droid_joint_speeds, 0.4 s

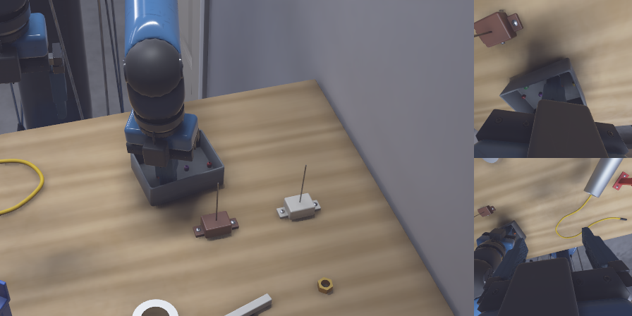R joints -21 41 73 0 -115 21, 611 -8 242, 0 0 -100, 0 -100 0, 94. L joints -6 22 66 -4 -91 -16, 554 183 25, -4 8 -100, -38 -92 -6, 0. Torso joints 832. Camera 1355 82 905, -67 17 -72, 20 98 5

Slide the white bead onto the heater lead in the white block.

[0.00, 0.00, 0.01, 0.00, 0.00, 0.00, 0.00, -0.01, -0.02, 0.07, -0.02, -0.02, -0.37, 0.86, 0.000]
